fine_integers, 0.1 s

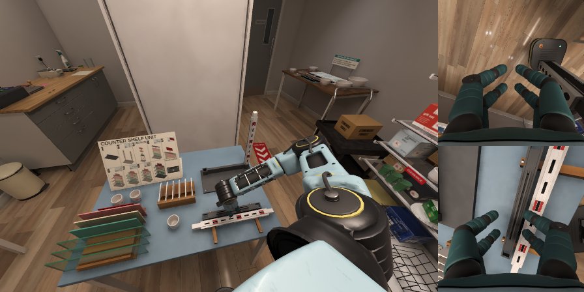R 358 -325 842, 15 -29 -94, -95 23 -22, 38, tips 19 -28 131, 19 27 131, -19 28 131, -19 -27 131. L 205 500 1109, 0 0 -100, 0 -100 0, 12, tips 19 15 131, 19 -14 131, -19 -14 131, -19 14 131. Base. Head -40 40. Camera 117 -54 1511, 59 -49 -64, -64 -77 0
35812,-32550,84235,18472,-24145,5033,3839,1870,-2757,13114,1857,2702,13100,-1857,2758,13087,-1857,-2742,13123,20465,50029,110882,31393,58,-49,1224,1857,1452,13124,1857,-1393,13112,-1857,-1393,13112,-1857,1423,13110,0,0,0,-6973,6976

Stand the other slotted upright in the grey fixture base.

35098,-29173,83366,17287,-25767,2484,3852,1869,-2802,13108,1857,2731,13105,-1857,2788,13093,-1857,-2725,13132,20462,50020,110886,31396,59,-39,1263,1857,1473,13131,1857,-1394,13125,-1857,-1395,13124,-1857,1460,13122,18,-2,0,-6973,6976
